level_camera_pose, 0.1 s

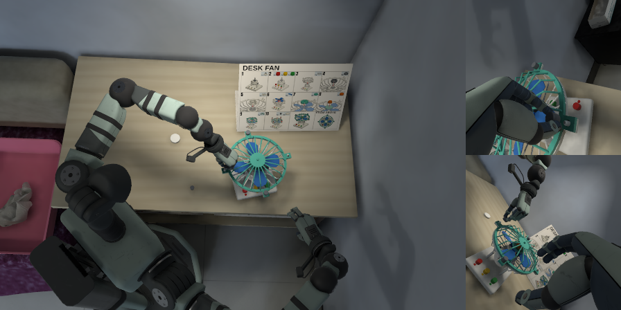R 256 1270 278, -16 92 36, -36 -39 85, 52, tips 13 7 105, 20 72 105, 6 72 105, -8 34 55. L 49 1377 498, 0 100 0, -90 0 43, 4, tips 13 -27 105, 13 -51 106, 6 -38 55, -8 -35 49. Base. Camera 1580, 5 93 37, 100 -5 0
R564817319484592536464461585052t500500500i500500500m500500500r500500500 L512844375500600500410500543004t500500500i500500500m500500500r500500500 B500500500

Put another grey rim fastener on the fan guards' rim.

Rr500500499 L512845374500600500410500544000t500492498i501507498r500500501
